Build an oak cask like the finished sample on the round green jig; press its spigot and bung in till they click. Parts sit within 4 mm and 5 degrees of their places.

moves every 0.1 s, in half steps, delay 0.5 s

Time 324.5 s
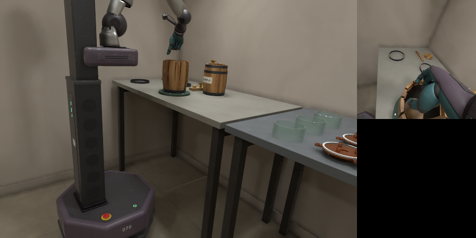C517 R485506612465594505508497600029t515516624i515576625m506544574r490540566l479539559e450396555

B524560499
B524559498
B522555498
B520550499
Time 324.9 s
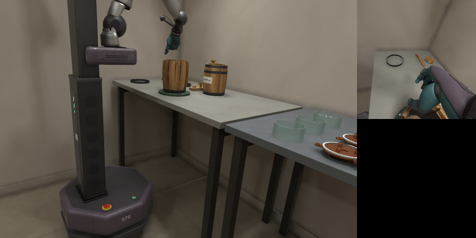C517 R480507632465594505508498600029t515516624i515576625m506544574r490540566l478539560e445396575

B517543500
B514534499
B510524499
B506514500
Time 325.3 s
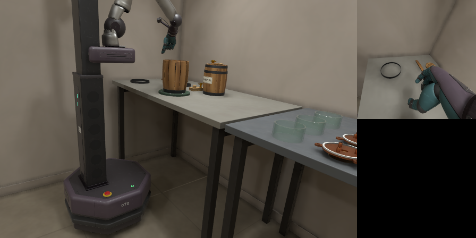C517 R473507660465594505509498600029t515516624i515576625m506544574r490540566l478539560e438396602

hold
R501498496
hold
hold
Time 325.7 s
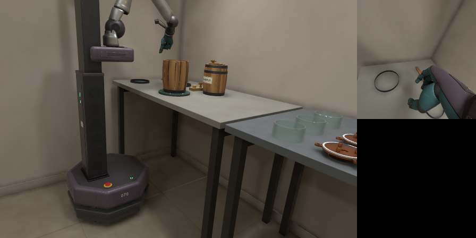C517 R468507680465594505509498600029t515516624i515576625m506544574r490540566l478539560e433395622

hold
hold
hold
hold
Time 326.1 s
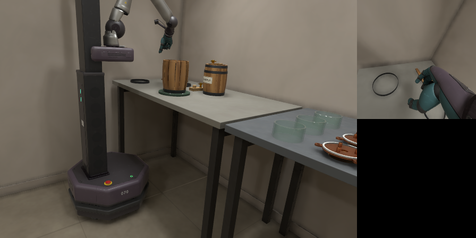C517 R467506683465594505509498600029t515516624i515576625m506544574r490540566l478539560e433395626

R510518513500510498500t500505500i499496500
R524538531499522496500
R543566556497536492500t500505500i500496500
R557584574495548489500i501497500
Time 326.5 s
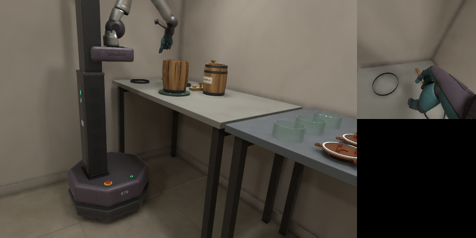C517 R468507683465594505509498600029t515516624i515576625m506544574r490540566l478539560e433396626

R565598585496556487500t501509498i502490498m500500498r500501498l501500498
R567602589494558487500t500503500i500497500m499500500r500501500l501500500
R560594579493554489500t501510498i501490498m500500498r500500498l500500498e577560546
R552582567493546491500t500496501i499505501m500500501r500500501l500500501e547554571
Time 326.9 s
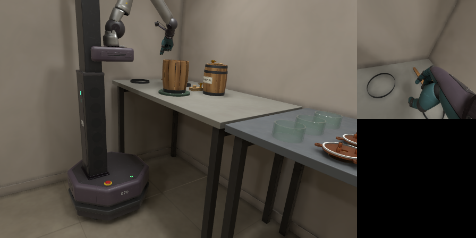C517 R470511687467594508517498598023t515520624i515573625m506544574r490540566l478539560e435397627

R545574558493542491500e508550606
R548582563491542491500t499493501e476558648
R552592567491544491500r500500501
R541588554495534493500
